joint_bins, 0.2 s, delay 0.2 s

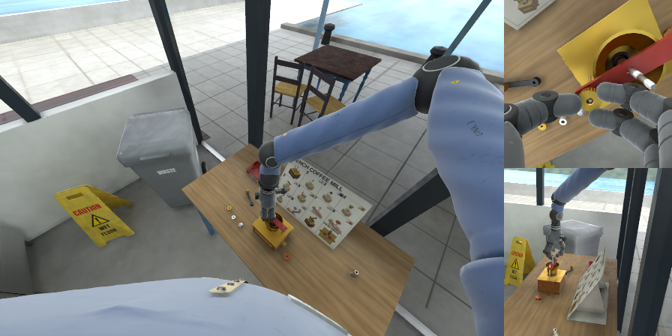R joints 93 7 -124 116 -58 -11 -10, 521 76 174, 0 1 -100, -90 -43 0, 11, tips 0 -18 158, 15 18 161, -15 12 159. Torso joints 904. Camera 131 21 955, 61 18 -77, 29 -96 0

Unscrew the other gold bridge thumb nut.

125 132 135 129 121 127 203 0 128 128 128 128 128 128 128 128 128 121
